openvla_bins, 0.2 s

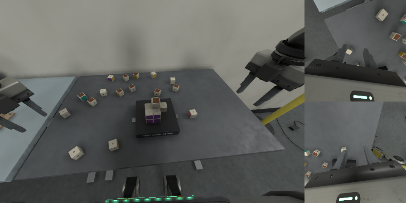R 315 -19 328, 0 66 75, 38 70 -61, 51. L -377 58 316, 0 66 75, 41 -69 60, 50. Base. Head -2 49. Camera 1245, 0 -66 -75

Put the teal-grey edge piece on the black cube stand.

129 128 128 127 129 129 117 128 128 128 128 128 128 117 92 130 113 128 128
